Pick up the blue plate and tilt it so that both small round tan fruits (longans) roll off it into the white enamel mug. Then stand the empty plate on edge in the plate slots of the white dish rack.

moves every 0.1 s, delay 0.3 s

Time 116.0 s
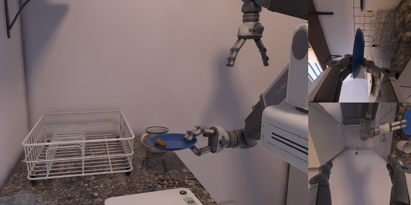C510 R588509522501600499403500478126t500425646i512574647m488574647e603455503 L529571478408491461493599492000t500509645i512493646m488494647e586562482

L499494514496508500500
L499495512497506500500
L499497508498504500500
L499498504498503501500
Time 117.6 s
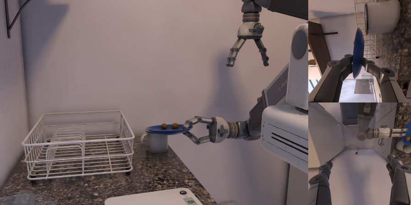C510 R588509522501600499403500478126t500425646i512574647m488574647e603455503 L529566490402494479498599484000t500510645i512494646m488494647e589555481

L504494501499500496500
L503495501
L502497501500500499500
L501498500
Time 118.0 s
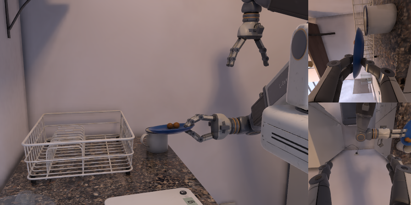C510 R588509522501600499403500478126t500425646i512574647m488574647e603455503 L531564491402500479504599484000t500510645i512494646m488494647e590551483

hold
hold
hold
hold
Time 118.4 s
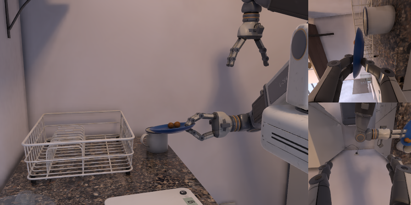C510 R588509522501600499403500478126t500425646i512574647m488574647e603455503 L531564491402502479506599484000t500510645i512494646m488494647e591549483

Li500521487m500522487
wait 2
L498498498500499501500
L496499498499499502500
L493500498498498503500
L490501497498497504500
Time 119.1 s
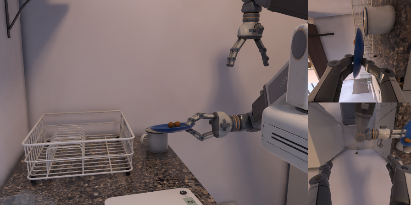C510 R588509522501600499403500478126t500425646i512574647m488574647e603455503 L531564491402502478506599484000t500510645i512494645m488494647e591549483

L487501497498497505500
L485502496497496505500
L485501496497496505500t500482492
L486501496497496505500
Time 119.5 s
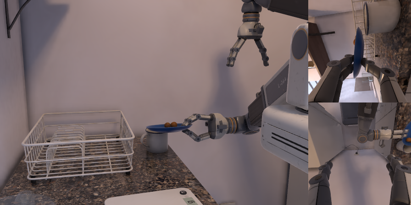C510 R588509522501600499403500478126t500425646i512574647m488574647e603455503 L527564490403498475502598482000t500510645i512494645m488494647e588551484

L489500497496497504500
L491499497495498503500
L495497498494499501500
L498496499494499500500
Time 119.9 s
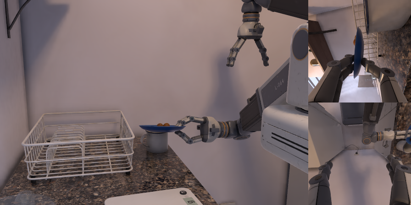C510 R588509522501600499403500478126t500425646i512574647m488574647e603455503 L521565489405490470497597477000t500510645i512495645m488494647e582556486

L500495499494499499500
L501495499493499499500
L501495499493500498500
L501495500493500498500
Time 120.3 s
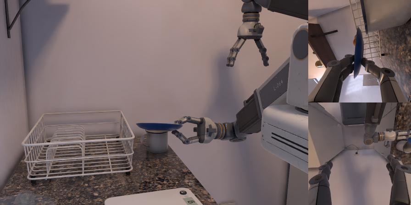C510 R588509522501600499403500478126t500425646i512574647m488574647e603455503 L519565489406487469497595469000t500510646i512495645m488494647e579558487

L500495500493500498500
L500496500493499499500
L500496499494499499500
L501495500493499498500
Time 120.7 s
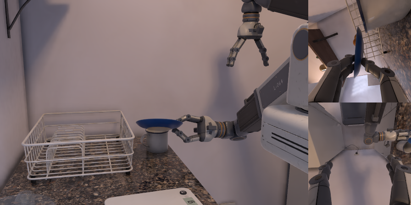C510 R588509522501600499403500478126t500425646i512574647m488574647e603455503 L519564489405487470500591459000t500510646i512495645m488494647e580557486

L501495500493499498500
L501495501493499498500
L500494501492499498500
L500494501492499497500
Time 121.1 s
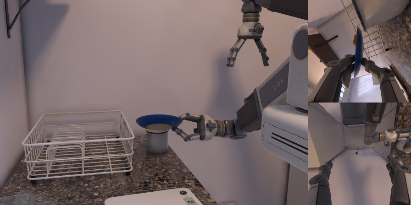C510 R588509522501600499403500478126t500425646i512574647m488574647e603455503 L519562489405487470504587450000t500510646i512495645m488494647e580556486

L500494501493498497500m500522486
L500494501493498497500
L500494502493498497500
L501493502493497497500
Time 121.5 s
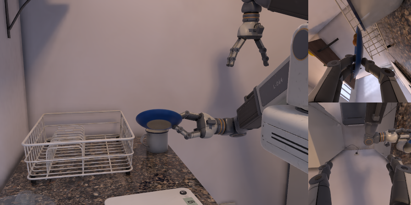C510 R588509522501600499403500478126t500425646i512574647m488574647e603455503 L519561490405488470509580441000t500511646i512496644m488494647e580554487

L501494502493497497500
L500494501494497497500i500518490
L500495501496498498500
L500496500497499499500
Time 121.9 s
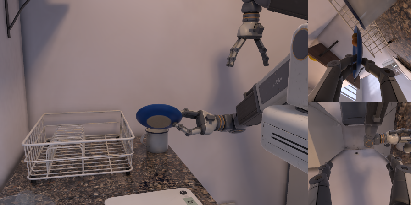C510 R588509522501600499403500478126t500425646i512574647m488574647e603455503 L519559491406490467515573434000t500511646i512496644m488495646e579552489

hold
hold
hold
hold
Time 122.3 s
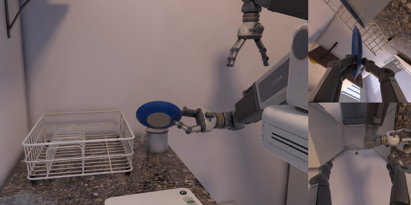C510 R588509522501600499403500478126t500425646i512574647m488574647e603455503 L519558491406491466519569430000t500511646i512496644m488495646e579550491

hold
hold
L499495498499500499500
L496490497498499498500
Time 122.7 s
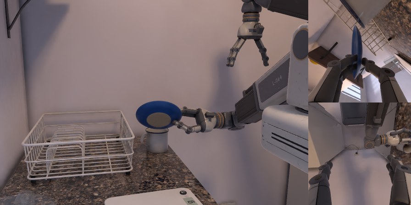C510 R588509522501600499403500478126t500425646i512574647m488574647e603455503 L519558491406491466519569430000t500511646i512496644m488495646e579550491

L491483494496498495500
L486478491494498493500
L479472488493497490500
L473469485491496488500
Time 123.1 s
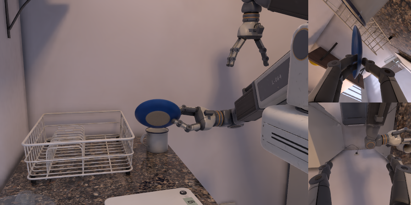C510 R588509522501600499403500478126t500425646i512574647m488574647e603455503 L518556491407493465521566428000t500511646i512496644m488495646e578548490

L467470484491496487500
L464473483491496486500
L462476483491495486500
L461479482491495486500t500480491i500516491
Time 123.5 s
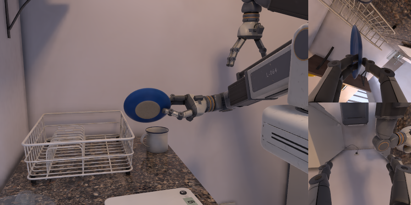C510 R588509522501600499403500478126t500425646i512574647m488574647e603455503 L508545485408504461535553423000t500511646i512497644m488495646e571535487

L459482483492494486500
L459483483492494486500
L460485484492495486500
L461488484492495485500
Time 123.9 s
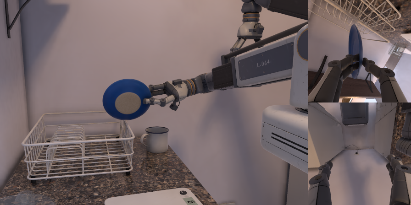C510 R588509522501600499403500478126t500425646i512574647m488574647e603455503 L491536478414518453550534421000t500511646i512497644m488496646e556520484

L462490485493495485500
L463491486493495485500
L464493487492496485500
L465494488492496485500
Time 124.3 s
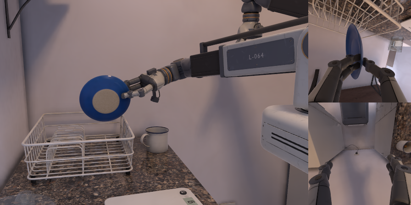C510 R588509522501600499403500478126t500425646i512574647m488574647e603455503 L474532471424530443562512423000t500511646i512498644m488496646e537510485

L467496489493497485500
L469497490493497485500t500479490i500514492
L473499491493498485500
L476501493493498485500
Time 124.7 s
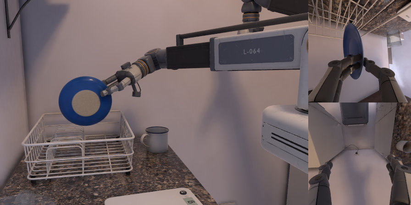C510 R588509522501600499403500478126t500425646i512574647m488574647e603455503 L459530466436540435568489427000t500512647i512498643m488496646e517503486

L481501494494499487500
L485500495496499490500
L491500497497499493500
L495499498498500496500
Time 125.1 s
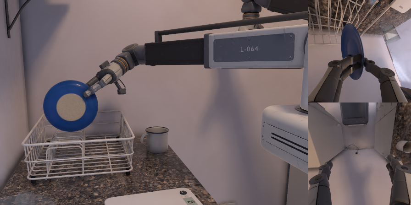C510 R588509522501600500403500478126t500425646i512574647m488574647e603455503 L448531462448547428565467432000t500512647i512498643m488496645e499500488

hold
L501498499500500500500
L501498499
Lt500478489i500513492m500520488
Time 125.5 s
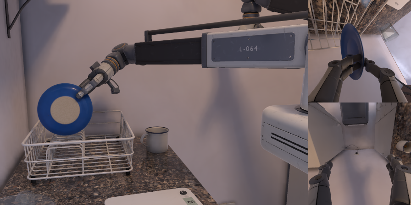C510 R588509522501600499403501478126t500425646i512574647m488574647e603455503 L444532461453549426562458433000t500512647i512498643m488496645e491500489

hold
hold
L502497500
L503497499
hold
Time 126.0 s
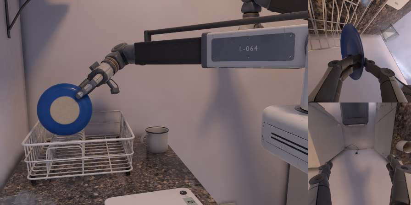C510 R588509522501600499403501478126t500425646i512574647m488574647e603455503 L444532461453549426562458433000t500512646i512498643m488496645e490500489

hold
hold
L500500499
L500502499500501500500
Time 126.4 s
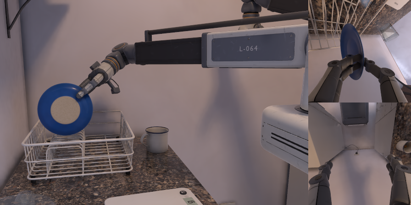C510 R588509522501600499403501478126t500425646i512574647m488574647e603455503 L444532461453549426562458433000t500512646i512498643m488496645e491500488

L499507499500502500500i500513494
L499511498500503500500
L499515498
L500518499500501500500
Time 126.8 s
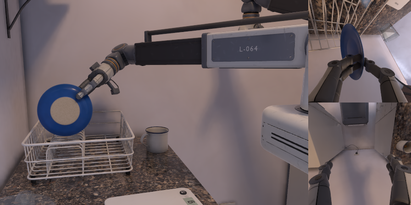C510 R588509522501600499403501478126t500425646i512574647m488574647e603455503 L444533461453549426561458433000t500512646i512498643m488496645e491500488

L501520500500501500500
L501520500
L501521499
L501520499
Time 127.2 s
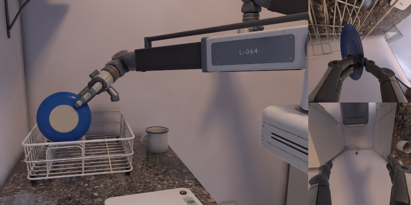C510 R588509522501600500403501478126t500425646i512574647m488574647e603455503 L443540461451549428559458431000t500512646i512498644m488496645e491506487

L502518498
L502514498
L502510498
L501506499t500477488m500519489
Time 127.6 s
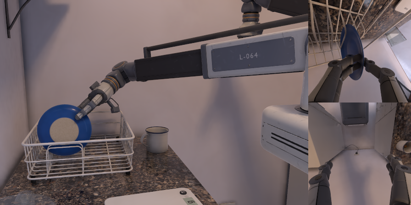C510 R588509522501600500403501478126t500425646i512574647m488574647e603455503 L443549461451549428559457431000t500512646i512498644m488496645e491514487

L501502499
L501500499
hold
hold
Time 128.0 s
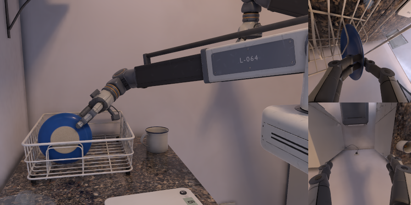C510 R588509522501600499403501478126t500425646i512574647m488574647e603455503 L443555460451549428559457431000t500512646i512498644m488496645e491519487

L501499499t500483492i500510495m500515492
Lt500494498i500503499m500505498
Lt500501500i500499500m500499500
L501498500t500502500i500498500m500498500
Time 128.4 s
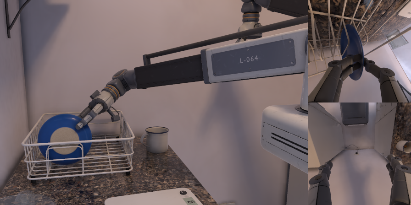C510 R588509522501600499403501478126t500425646i512574647m488574647e603455503 L443555460451549428559458431000t500511646i512497644m488496645e491519487

Lt500503500i500497500m500497500
Lt500504500i500496500m500496500
Lt500511498i500486501m500486500
Lt500517499i500478502m500479501
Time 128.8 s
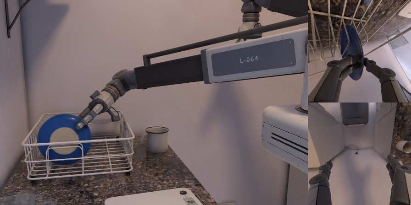C510 R588509522501600500403501478126t500425646i512574647m488574647e603455503 L443556460451549428559458431002t500514647i512495644m488494646e491520487

Li500479502m500479501
Li500485502
Li500492501
hold
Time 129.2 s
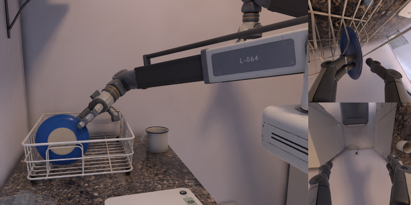C510 R588509522501600500403501478126t500425646i512574647m488574647e603455503 L443555460451549428559458431030t500527646i512480646m488480646e491520487

hold
L503497500
L506495500
L509491501
L513488503
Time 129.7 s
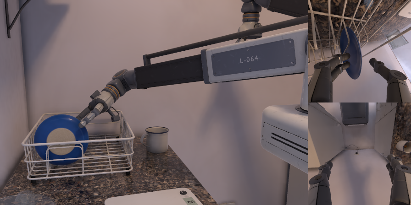C510 R588509522501600500403501478126t500425646i512574647m488574647e603455503 L443555460451549428559458431046t500532646i512469647m488469647e491520487

L517484504
L520481505
L523479506
L526477507
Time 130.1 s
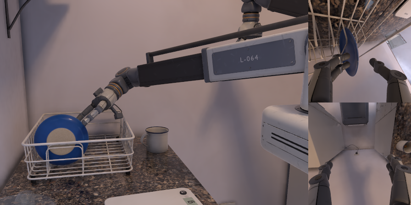C510 R588509522501600500403501478126t500425646i512574647m488574647e603455503 L446553461451549428559458431046t500532646i512469647m488469647e494517488

L526476507
L524478506
L518483504
L512490502
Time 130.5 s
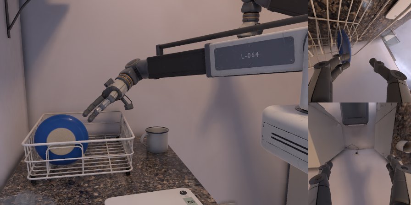C510 R588509522501600499403501478126t500425646i512574647m488574647e603455503 L455545464451549428559458431046t500532646i512469647m488469647e502510489

L505494500
L502497500
hold
hold
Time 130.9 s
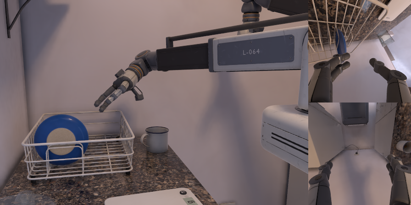C510 R588509522501600499403501478126t500425646i512574647m488574647e603455503 L463538467451549428559458431046t500532646i512469647m488469647e509505491

hold
hold
hold
L500499499
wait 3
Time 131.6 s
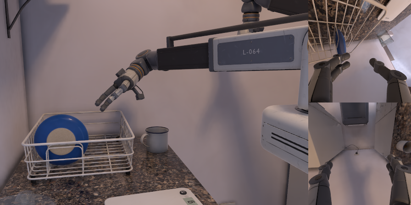C510 R588509522501600499403500478126t500425646i512574647m488574647e603455503 L463538467451549428559458431046t500532646i512469647m488469647e509505491

L501498499
hold
hold
hold
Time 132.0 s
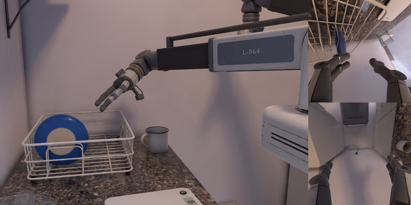C510 R588509522501600499403500478126t500425646i512574647m488574647e603455503 L463538467451549428559458431046t500532646i512469647m488469647e509505491

hold
hold
hold
hold
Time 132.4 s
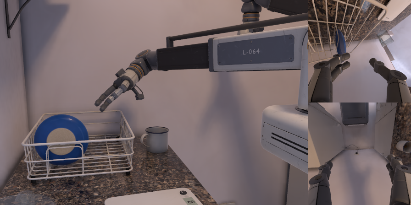C510 R588509522501600500403500478126t500425646i512574647m488574647e603455503 L463538467451549428559458431046t500532646i512469647m488469647e509505491

done
